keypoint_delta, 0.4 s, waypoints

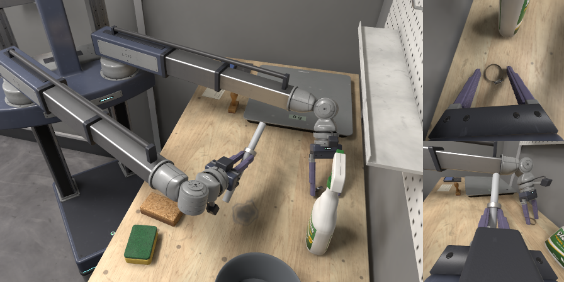R 88 669 692, 55 26 79, 82 -1 -57, 18. L 326 799 682, 1 80 -60, -100 0 -2, 61. Camera 816, 0 66 75, 100 1 0

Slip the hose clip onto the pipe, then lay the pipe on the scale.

R500500500514499490485500510 L500500500524501500474500499
